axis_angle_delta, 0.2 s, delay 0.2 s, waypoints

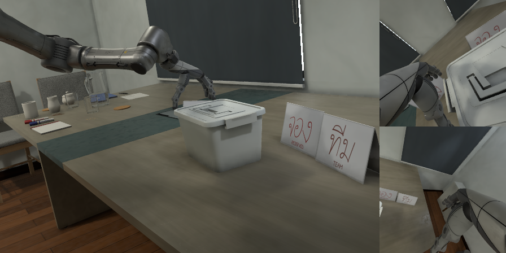R 667 129 565, 0 0 -100, 100 0 0, 104, tips 9 -10 133, 25 112 135, 7 113 135, -11 113 131. L 549 610 154, -4 7 -100, -71 -70 -2, 104, tips 8 19 128, 25 -121 130, 7 -122 130, -12 -122 126. Camera 768 -524 373, -21 95 -25, 97 18 -14

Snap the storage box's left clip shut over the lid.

right position: 0.0 0.0 0.0; rotation: 0.89 -0.33 -0.31 0.1
left position: 0.5 -0.8 2.5; rotation: -0.12 -0.09 0.99 17.9; thumb: 0.0 0.0 0.0; index: 0.0 0.0 0.0; middle: 0.0 0.0 0.1; ring: 0.0 0.1 0.0
